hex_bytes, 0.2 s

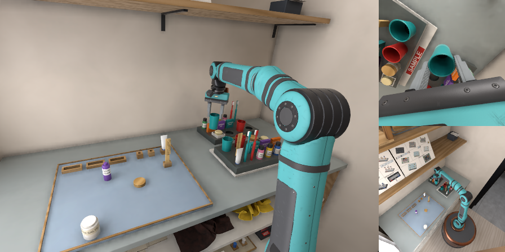R 151 374 953, 0 100 0, -94 0 34, 51. Camera 557, 2 42 91, 100 -5 0

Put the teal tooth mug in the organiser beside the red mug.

6126AC7CE800800800914
